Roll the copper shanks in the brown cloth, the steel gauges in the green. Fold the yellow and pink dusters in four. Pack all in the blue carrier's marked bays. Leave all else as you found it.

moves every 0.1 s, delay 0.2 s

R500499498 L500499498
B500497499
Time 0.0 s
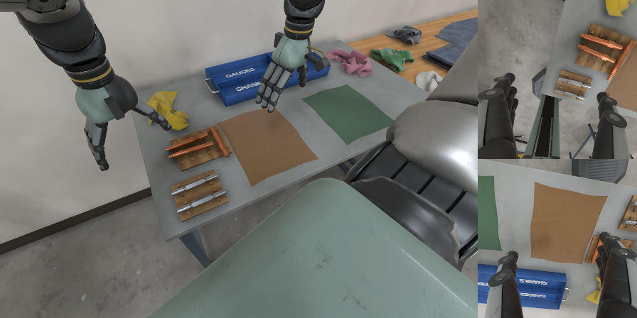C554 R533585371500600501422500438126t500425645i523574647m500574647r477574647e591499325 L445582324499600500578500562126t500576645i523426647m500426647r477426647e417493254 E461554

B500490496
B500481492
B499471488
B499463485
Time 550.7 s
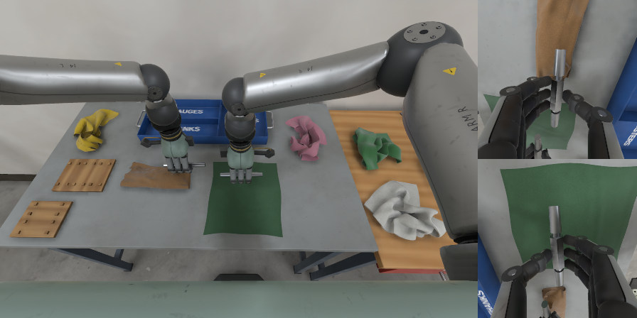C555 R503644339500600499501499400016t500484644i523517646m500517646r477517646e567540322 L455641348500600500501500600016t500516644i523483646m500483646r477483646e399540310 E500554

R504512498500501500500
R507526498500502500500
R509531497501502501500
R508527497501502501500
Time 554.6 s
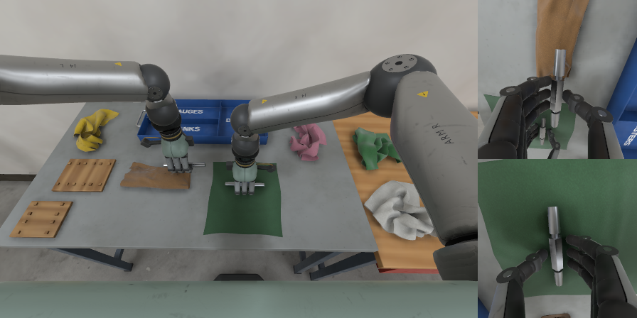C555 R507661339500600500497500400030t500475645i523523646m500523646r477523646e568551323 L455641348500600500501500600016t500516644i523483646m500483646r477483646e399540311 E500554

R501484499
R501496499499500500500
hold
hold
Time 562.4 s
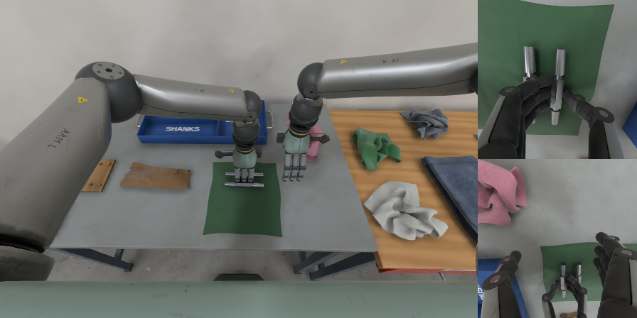C555 R544643352500600500500500400121t500430645i523569647m500569647r477569647e597537314 L506658350500600499503501600019t500518644i523482646m500481647r477481646e446554323 E500554

R490501498m500501500 L494487500t500507501i500494501m500495500r500495501
R494502498i500501500m500501500r500501500 L491492500500499500500t500504501i500497501m500498500r500498501
R495502498 L487494499t500506501i500494501m500495500r500495500
R495501499t500499500 L484494499t500504500i500497500m500498500r500497500
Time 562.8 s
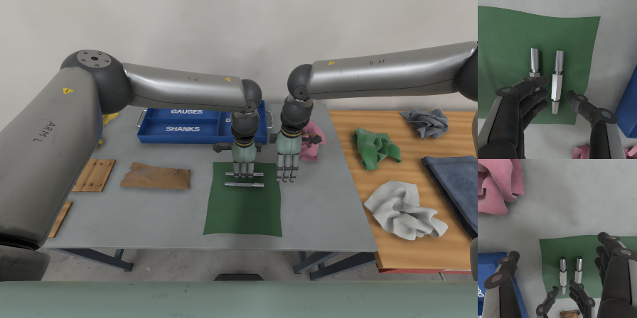C555 R539644352500600500500500400126t500427645i523571647m500571646r477571646e593538316 L505651350500600500503500600028t500523644i523477646m500477647r477477646e444549323 E500554

R495501499 L483494500t500506500i500494500m500495500r500494500
R496501498 L482495500500499500500t500502500i500498500m500498500r500498500
R497501498 L482496500t500505500i500496500m500496500r500496500
R497500498i500501500m500501500 L482497499500499500500t500503500i500498500
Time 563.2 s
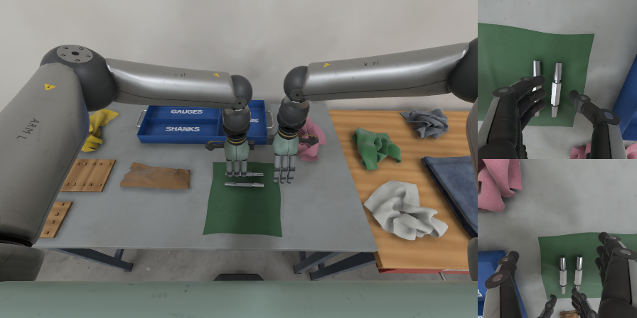C555 R537645352500600500500500400126t500426645i523572647m500572646r477572646e592539316 L499649350500600500502500600038t500528645i523472647m500473647r477473647e438547323 E500554

R497500499 L483497499t500506500i500495500m500495500r500495500
R497500499 L484497500t500502500i500498500m500498500r500498500
R498500499 L486498500t500505500i500495500m500495500r500495500
R499500498t500499500r500501500 L490498499500499500500t500502500i500497500m500498500r500498500
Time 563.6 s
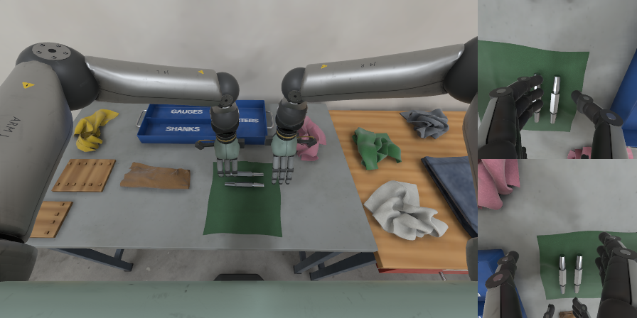C555 R536646352500600500500500400126t500426645i523573646m500573646r477572646e591539317 L492647351500600500501500600046t500532645i523468647m500469647r477469647e431546322 E500554

L493498499t500506500i500494500m500495500r500495500
L496499499t500508500i500492500m500492500r500492500
Lt500509500m500492500r500492500
Lm500494500
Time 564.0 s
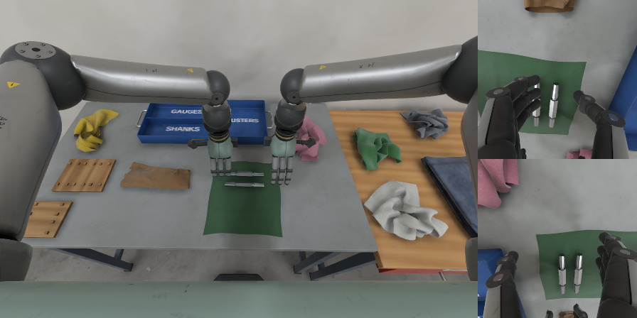C555 R536646352500600500500500400126t500425645i523573646m500573646r477573646e591539317 L487647351501600500500500600053t500536645i523464647m500465647r477465647e426546321 E500554

hold
hold
L499499499t500502500i500496500m500498500r500496500
Lt500510502i500486500m500490501r500486500
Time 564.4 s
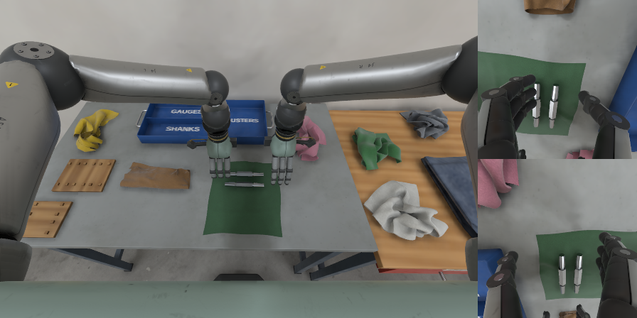C555 R536646352500600500500500400126t500425645i523573646m500573646r477573646e591539317 L487647351500600500500500600069t500544645i523457647m500458647r477458647e426546321 E500554

Lt500520503i500465497m500480502r500461495
Lt500524501i500458492m500473500r500451487
Lt500521499i500457483m500478498r500461486
Lt500512498i500474486r500476487
Lt500509498i500485489r500489492
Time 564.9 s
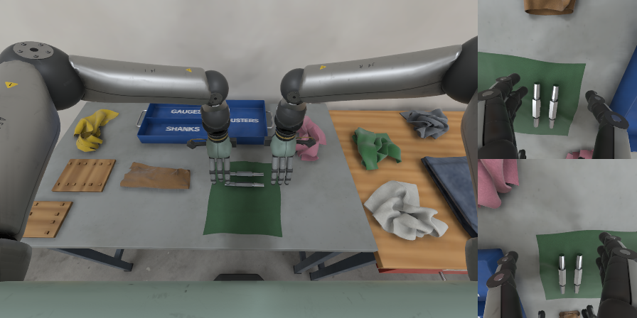C555 R536646352500600500500500400126t500425645i523573646m500573646r477573646e591539317 L487647351500600500500500600105t500561648i523426645m500438649r477423644e426546321 E500554

Lt500505498r500494495
hold
Ri500502500r500502500
Ri500509496r500509497
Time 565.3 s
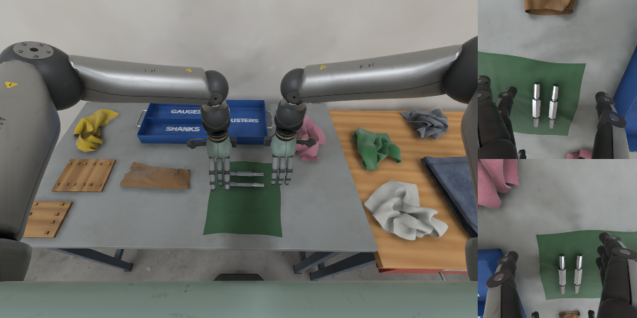C555 R536646352500600500500500400126t500425645i523573646m500573646r477573646e591539317 L487647351500600500500500600126t500574646i523399630m500426647r477399631e426546321 E500554

Ri500518491m500501500r500519491
Ri500520489r500523486
Ri500518488r500518488
Ri500514490r500511491
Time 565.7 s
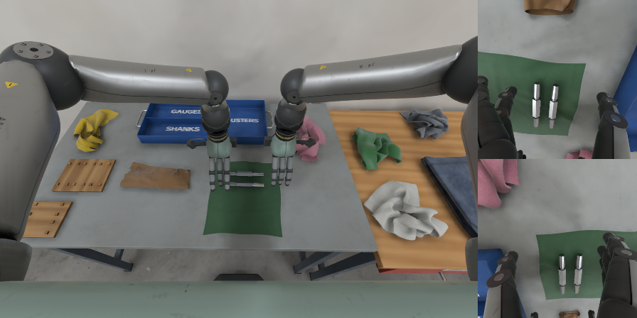C555 R536646352500600500500500400126t500425645i523581643m500573646r477582643e591539317 L487647351500600500500500600126t500576645i523398629m500426647r477398629e426546321 E500554

Rr500506495
hold
Rr500502498
Rt500501501m500497501 Lt500498501m500502501
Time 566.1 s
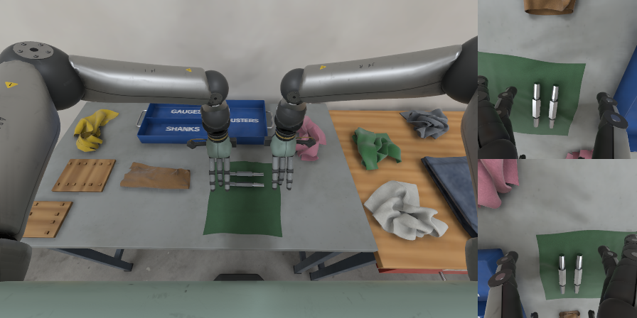C555 R536646352500600500500500400126t500425645i523602630m500574646r477600631e591539317 L487647351500600500500500600126t500576645i523398629m500426647r477398629e426546321 E500554

Rt500505502i500499501m500491503r500499501 Lt500494502i500501502m500509503r500501501
Rt500502500i500499500m500498500r500501500 Lt500498500i500499500m500501500r500499500
Rt500503501m500496501 Lt500497501i500500501m500504501r500500501
R499500499t500508502i500498502m500488503r500496503 Lt500492503i500504503m500513503r500504503
Rt500501499i500503497m500500499r500499500 L499500499t500499499i500501500m500500499r500500499
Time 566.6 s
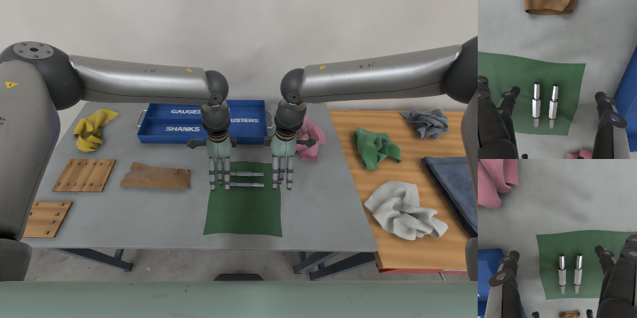C555 R536646352500600500500500400123t500428646i523602630m500569648r477602629e591539317 L487647351500600500500500600123t500572646i523398629m500431648r477398629e426546321 E500554

R500500499501501500500t500502498m500500498r500502498 L499501500t500498499i500498499m500499498r500498498
R500501500t500500498 L498501500t500500498m500497497
R499501500t500503499i500503497m500499499 L498501499t500498499
R499501499t500503500 L498501500t500496499m500503499
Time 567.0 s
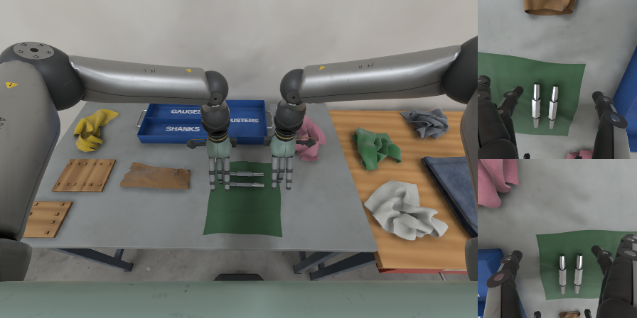C555 R536646352500600500500500400116t500431646i523599632m500565648r477598633e591540317 L487647351500600500500500600117t500569646i523399630m500434648r477399630e426546321 E500554

R499501499t500508502i500502498m500488502r500502498 L498501500t500496500m500504500
R499502499t500501500i500504497m500499500r500503497 L497501500500501500500t500496500m500504500
R499502500t500503499m500498499 L497502500m500505500
R499502500m500499499 L497502500t500497500
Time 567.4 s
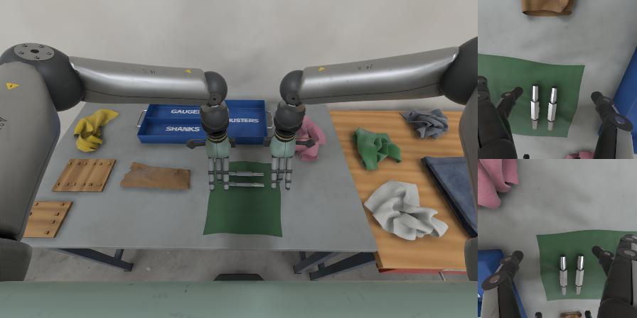C555 R536647352500600500499500400110t500435646i523599633m500562647r477599632e590540317 L486648352501600500500500600111t500565645i523397629m500437647r477397629e426546321 E500554

R499502499t500503499 L497502500m500505500
R499502499500501500500t500503500m500496500 L497502501t500497499m500504500
R499502500t500504500m500496500 L497502501t500497499m500505500
R499502500t500504500m500496500 L497502500t500497500m500504500
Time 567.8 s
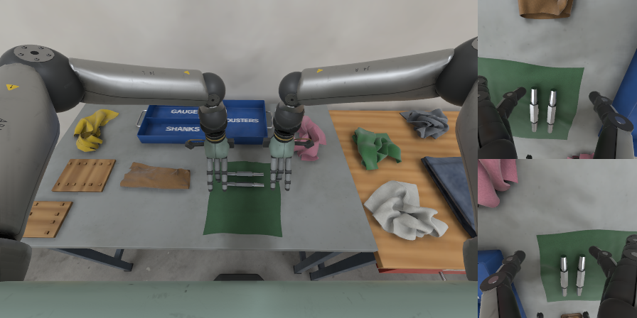C555 R535649352500600500499500400104t500438645i523602630m500559647r477599632e590541317 L485649352500600499501501600103t500562645i523397629m500442647r477397629e425547321 E500554

R500502500t500507500m500496500 L497502500t500494500m500505500
R500503500t500503500m500496500 L497502501t500496500m500504500
R499503499t500505500m500495500 L497502501500501500500t500494500m500505500
R499502499500501500500t500507500m500495500 L497502500t500497500m500504500
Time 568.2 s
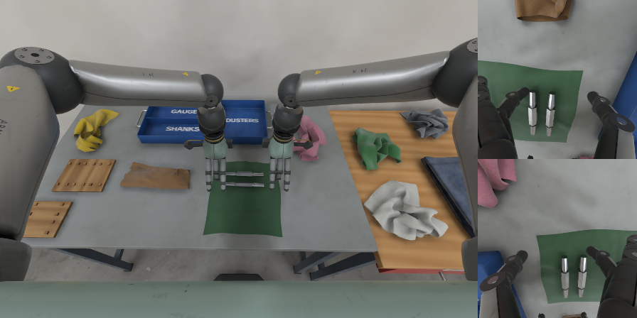C555 R535650353500600500498500400095t500442645i523602629m500555647r477599632e589542318 L483650353500600499501501600094t500559645i523397629m500447647r477397629e425548321 E500554

R499502500t500510500m500495500 L497502500t500494500m500505500
R499503500m500495500 L497503501m500504500
R499503499t500507500m500495500 L497503501t500494500m500505500
R499502499t500505500m500495500 L497502500t500492500m500504500
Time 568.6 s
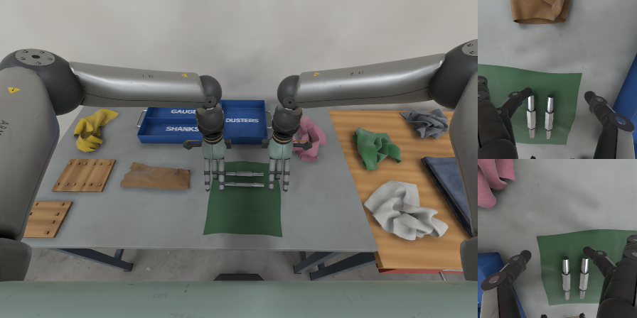C555 R535651353500600500497500400082t500449645i523602629m500549647r477599632e589543318 L482652353500600499502501600084t500554645i523397629m500452647r477397629e424548321 E500554

R499502500t500506500m500495500 L496502500501501500500t500490500m500505500
R499502500t500501500m500495500 L497502500t500501500
R499502500t500502500m500495500 L497502500t500496500i500503503m500512499r500503503
R500501500500501500500t500504500m500495500 L498501500t500502500i500500501m500502500r500500501
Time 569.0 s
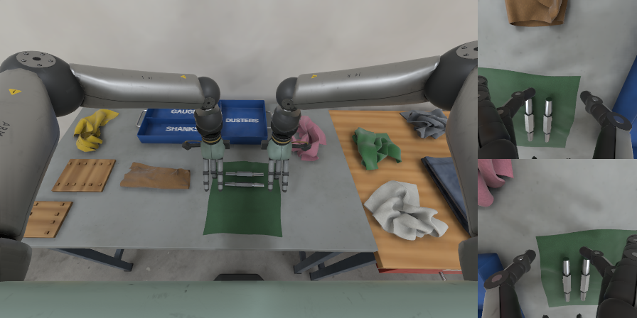C555 R534653353500600500497500400070t500456645i523602629m500543647r477599632e588544318 L481653354500600500502500600071t500546645i523397629m500457647r477397629e424549321 E500554

R500501500m500495500 L498501500t500497500m500503500
R499501499t500505500m500495500 L498501500t500496500i500499499m500502501
R499501499t500505500m500495500 L498501500t500492500m500505500
R499501499t500505500m500495500 L498501500t500490500m500505500
